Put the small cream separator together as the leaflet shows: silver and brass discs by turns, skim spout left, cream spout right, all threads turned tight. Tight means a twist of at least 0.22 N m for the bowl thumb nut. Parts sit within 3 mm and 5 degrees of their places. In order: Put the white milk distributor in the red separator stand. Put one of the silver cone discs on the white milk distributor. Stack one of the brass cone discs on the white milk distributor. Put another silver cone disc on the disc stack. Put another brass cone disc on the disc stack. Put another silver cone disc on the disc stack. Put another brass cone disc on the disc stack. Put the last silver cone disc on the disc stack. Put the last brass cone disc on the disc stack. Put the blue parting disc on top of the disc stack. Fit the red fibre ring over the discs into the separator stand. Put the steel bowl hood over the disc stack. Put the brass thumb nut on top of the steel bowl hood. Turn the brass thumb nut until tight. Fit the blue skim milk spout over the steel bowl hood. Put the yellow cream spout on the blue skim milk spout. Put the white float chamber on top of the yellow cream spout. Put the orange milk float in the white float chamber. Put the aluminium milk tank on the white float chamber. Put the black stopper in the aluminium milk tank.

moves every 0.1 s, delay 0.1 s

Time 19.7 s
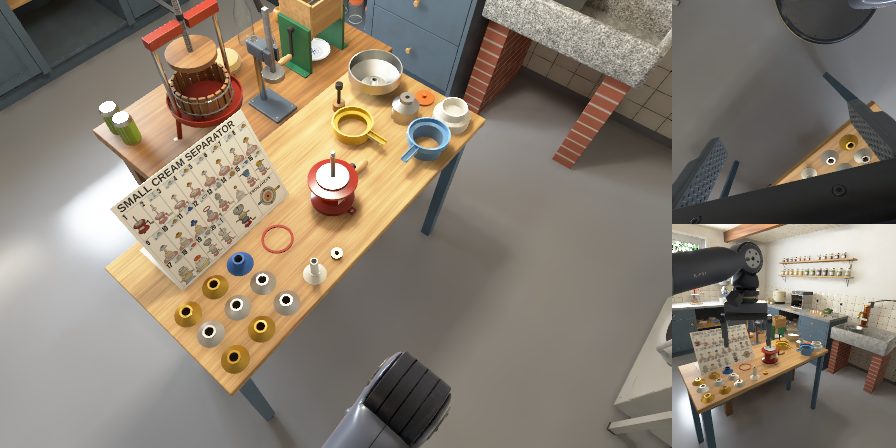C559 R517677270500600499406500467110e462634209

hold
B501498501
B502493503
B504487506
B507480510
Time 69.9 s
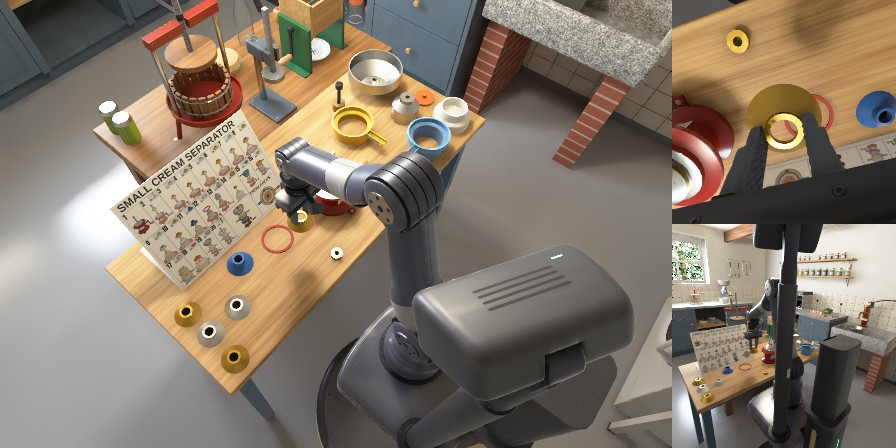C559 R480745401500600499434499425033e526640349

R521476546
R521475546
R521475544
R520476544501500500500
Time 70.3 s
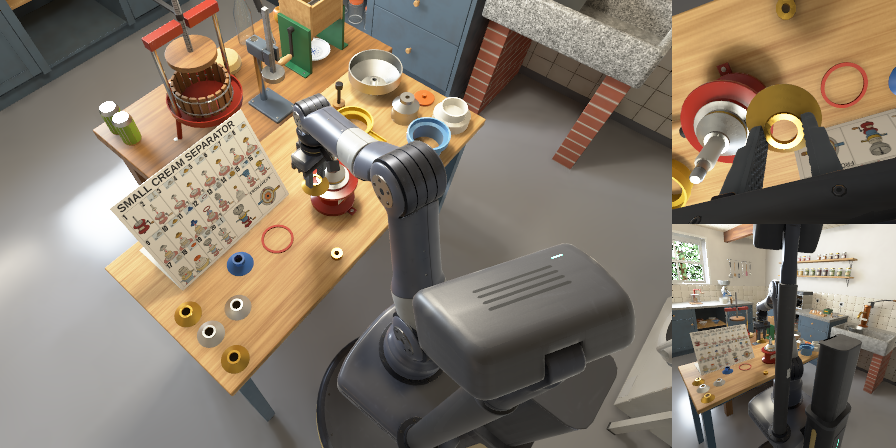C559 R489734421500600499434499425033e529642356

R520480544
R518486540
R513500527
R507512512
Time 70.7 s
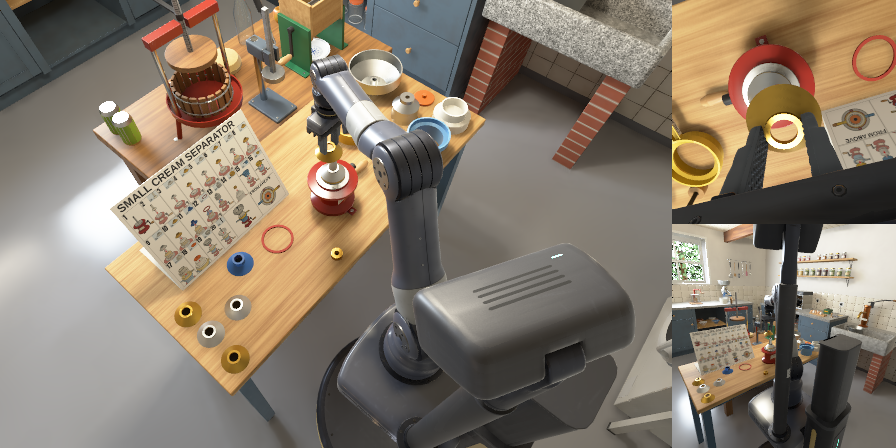C559 R498723443500600500434500425033e530647367

R502510504
hold
hold
hold
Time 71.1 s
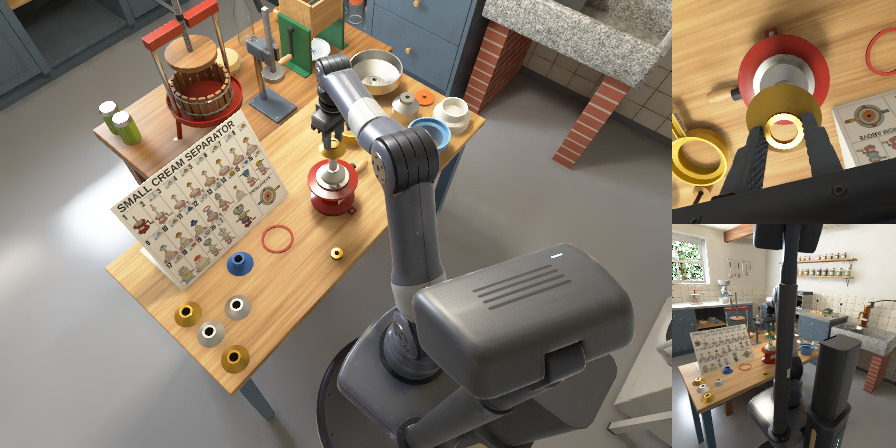C559 R500727446500600500434500425033e529649370

hold
hold
R500499498
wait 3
R501512499
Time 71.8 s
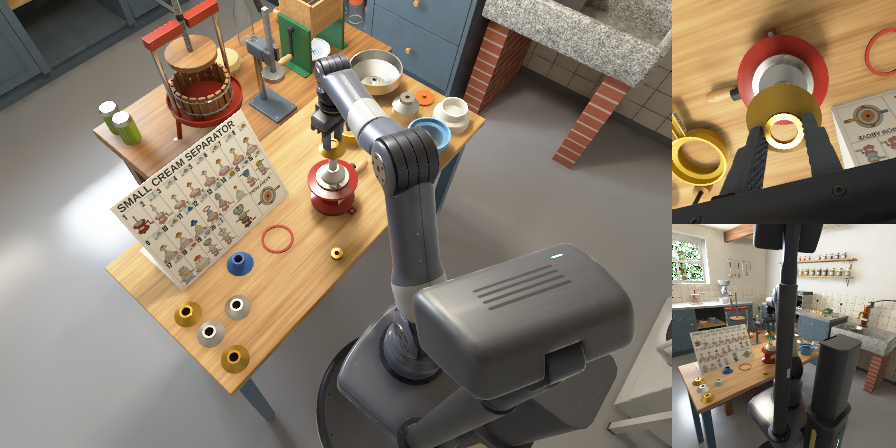C559 R500727446500600500434500425033e529649369

R502524499
R502529499
R501527499
R500522499
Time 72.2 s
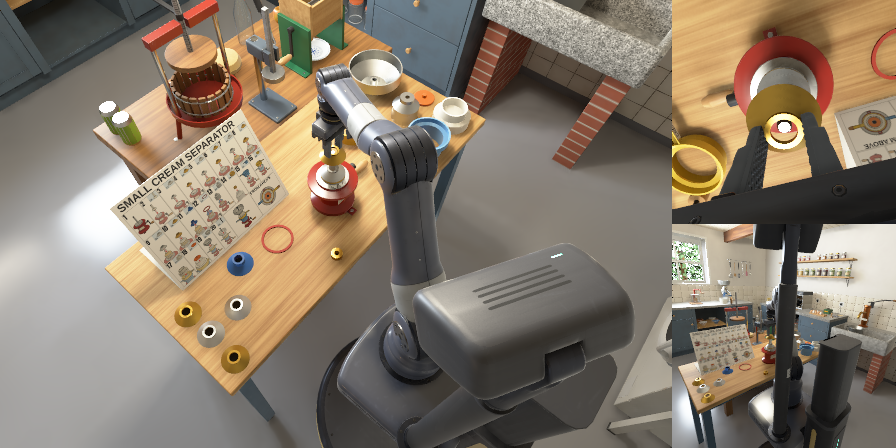C559 R500735446500600500434500425033e529650371

R500517499
R501520499
R501525499
R501519500
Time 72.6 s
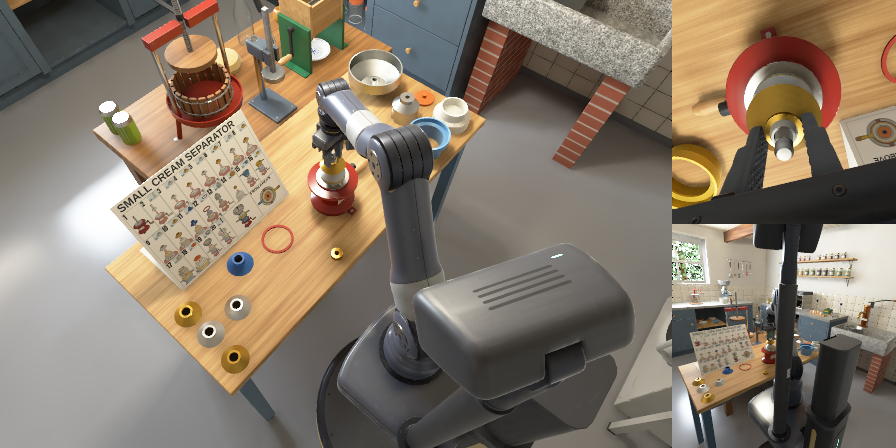C559 R500745445500600500434500425033e528652374

R500511500
hold
R501500499500500500513
hold
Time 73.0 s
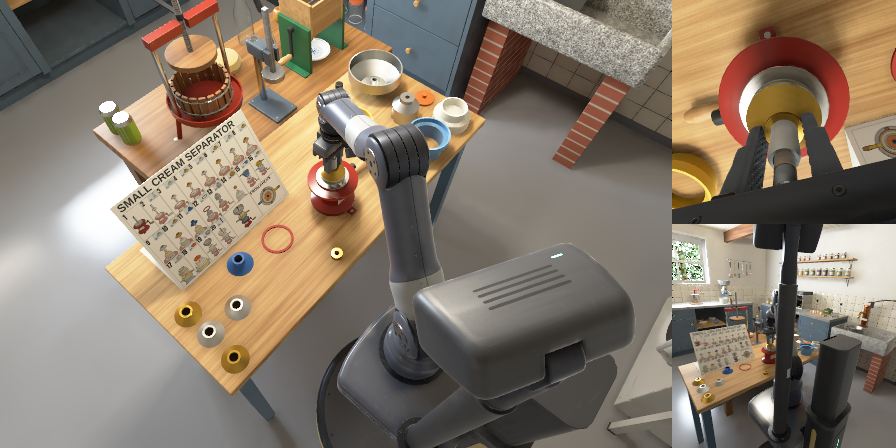C559 R500751446500600500434500425033e527654376

hold
hold
hold
hold
R500483500
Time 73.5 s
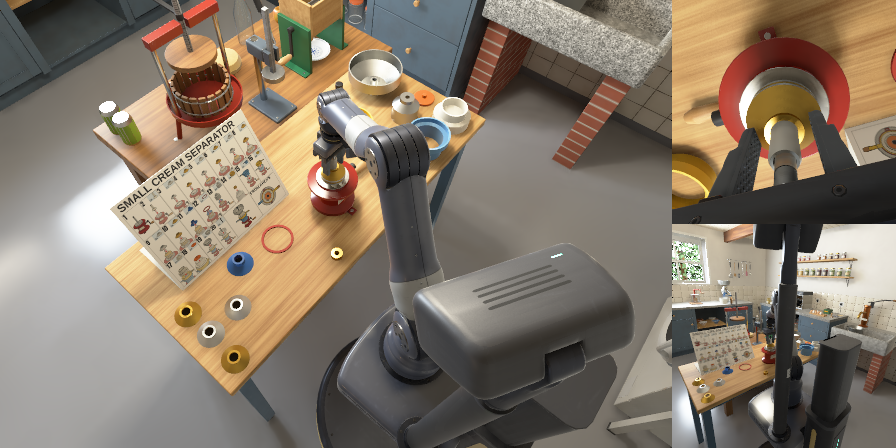C559 R500751446500600500434500425046e527654376

R500466500
R500455498
R499455497500500500508
R493468488
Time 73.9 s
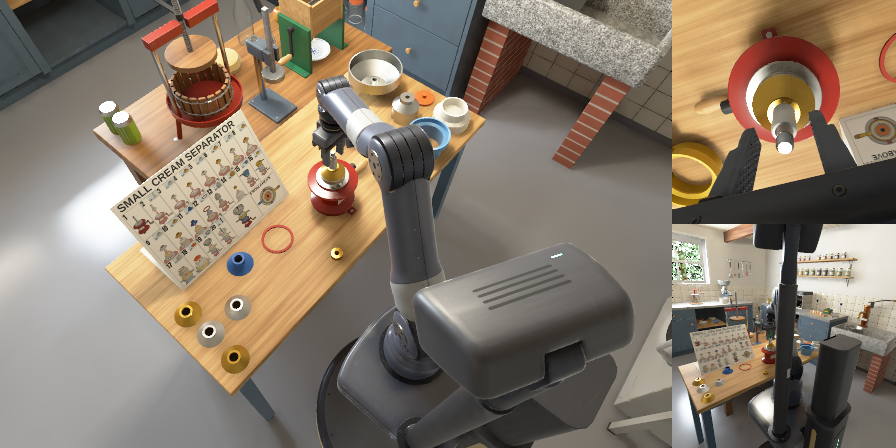C559 R500739446500600500434500425046e529651372

R485485478
R477502467
R472513460
R470517456
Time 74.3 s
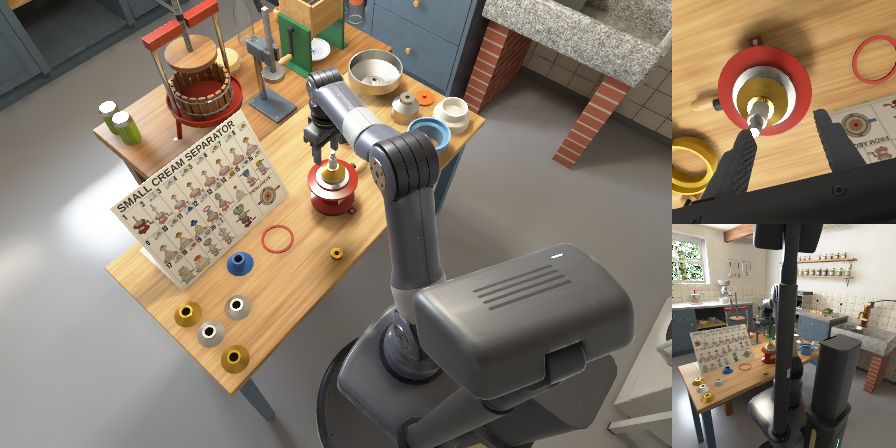C559 R494731437500600500434500425054e528646364

R470517456
R469518455
R470518457
R470518457
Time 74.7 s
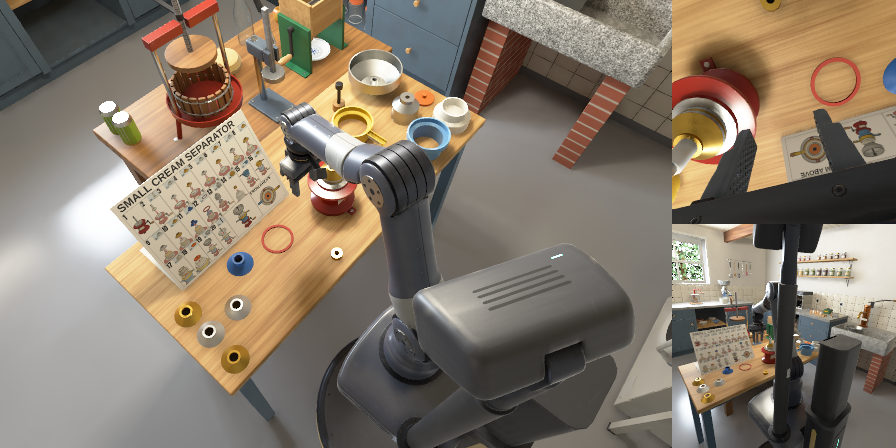C559 R480739418501600500434501425054e524643356

R470518457
R470518456
R471518456
R471518457
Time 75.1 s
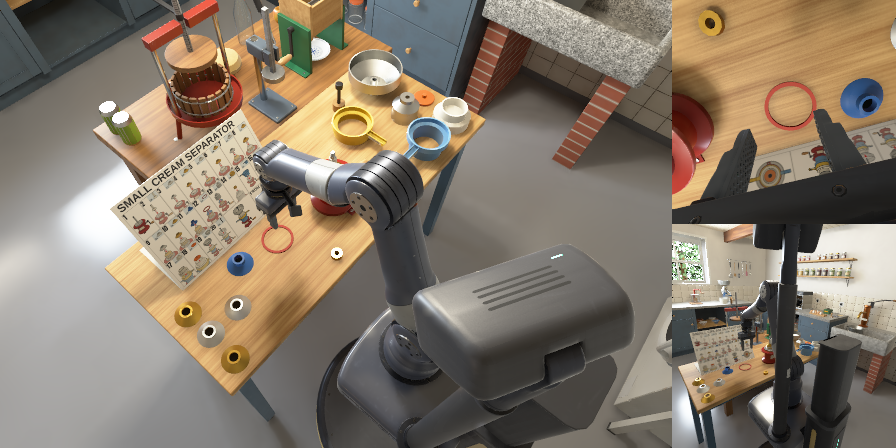C559 R469746401500600501434501425054e518643350

R470518457
R470518457
R470518457
R471518457
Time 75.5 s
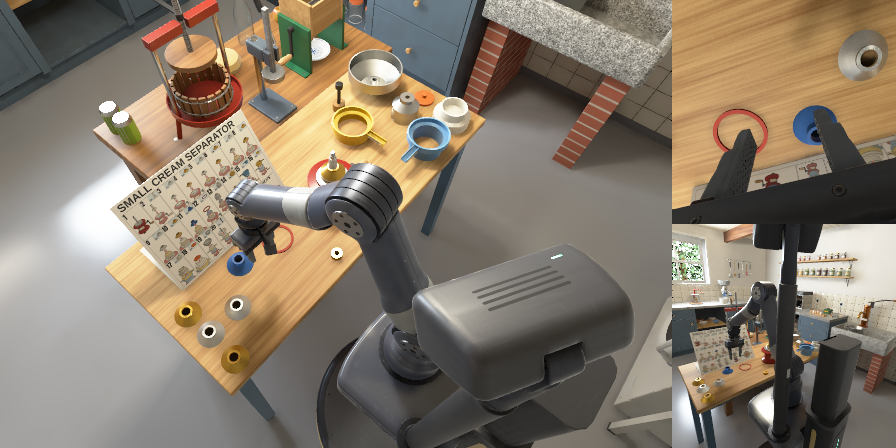C559 R453756379501600501434501425054e510645345

R471519457
R474524461
R477530466
R485532479
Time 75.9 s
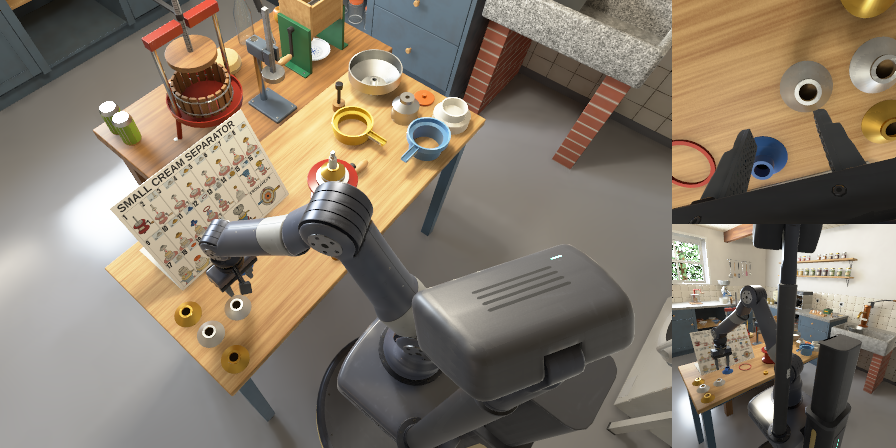C559 R442763363500600501434501425054e499650340

R494530491
R499518498
hold
hold
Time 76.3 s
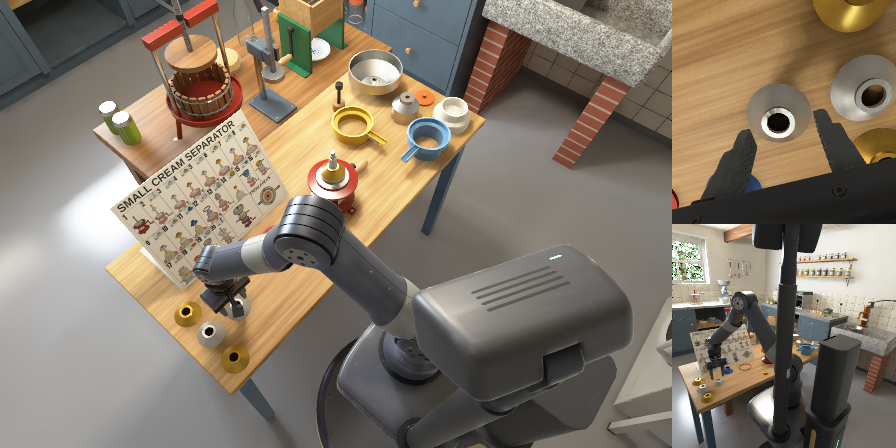C559 R436777355500600501434501425054e490656340

hold
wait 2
R502499501
hold
hold
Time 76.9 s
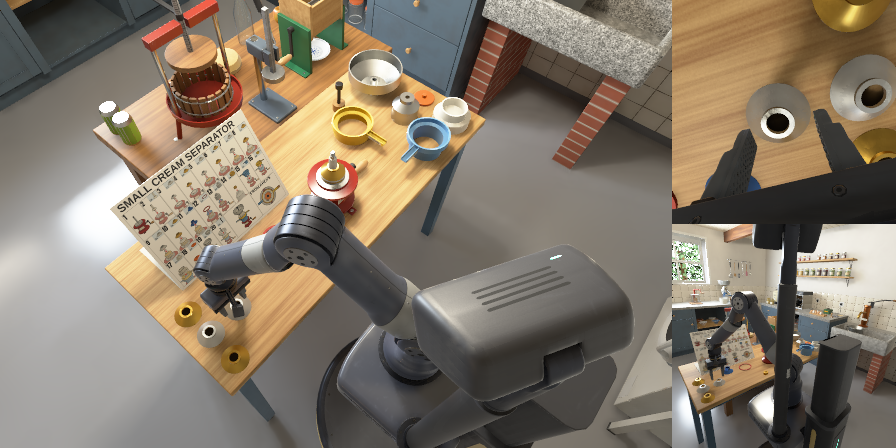C559 R436777355500600500434500425054e490656340

hold
R502509505
R502518508
R501517506
R501510502
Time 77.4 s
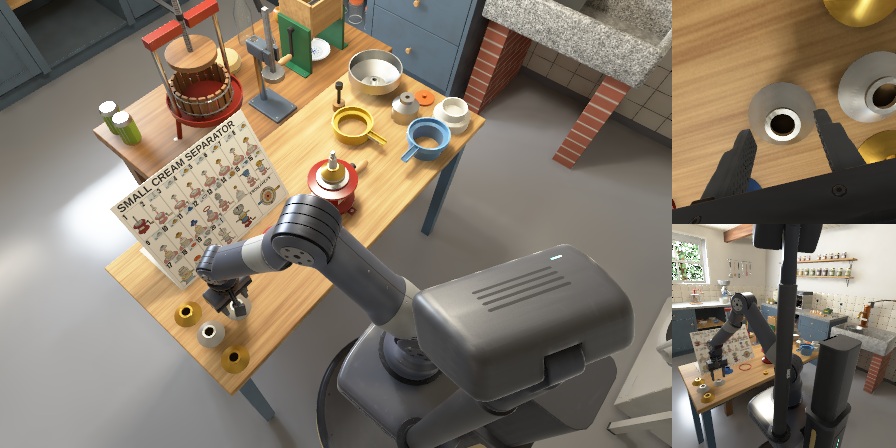C559 R437781357500600500434500425054e488658341

R501505500
hold
hold
R501499500500500500467
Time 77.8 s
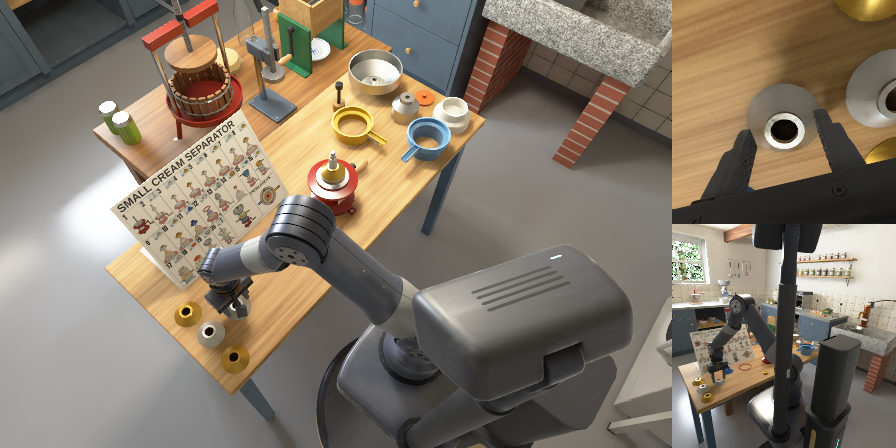C559 R437784357500600500434500425054e487660342

hold
hold
hold
hold
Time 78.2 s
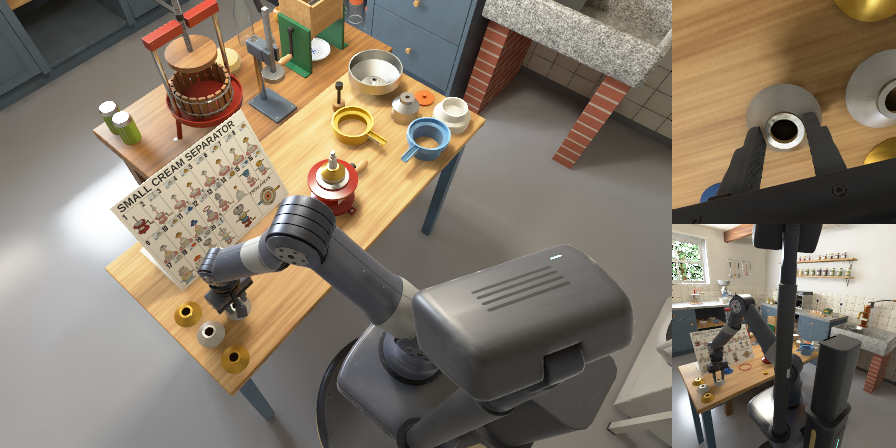C559 R437784357500600500434500425034e487660342

hold
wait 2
R504485505
R508471510
R516467521
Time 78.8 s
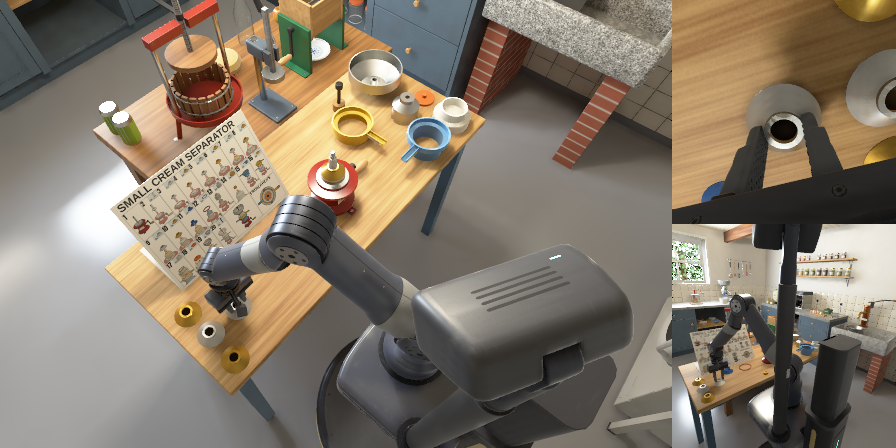C559 R437782358500600500434500425033e488658342

R524470532
R528471538
R529473539
R529474539
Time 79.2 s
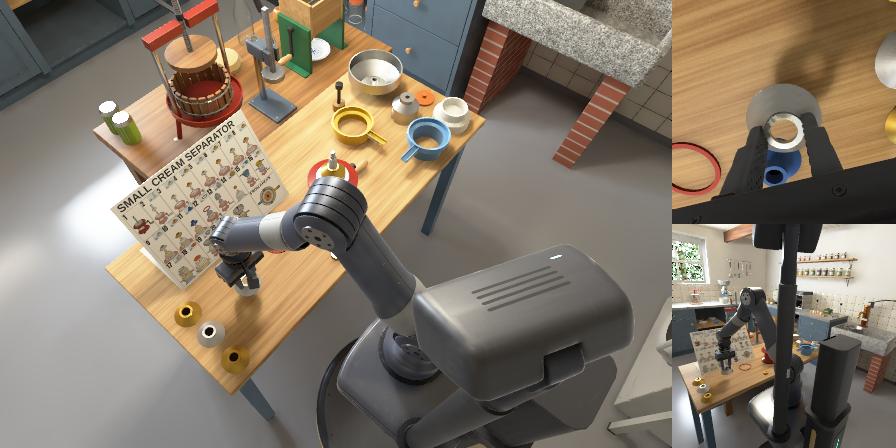C559 R446768371500600500434500425033e500650345

R530474540
R529475539
R528475540
R529474540
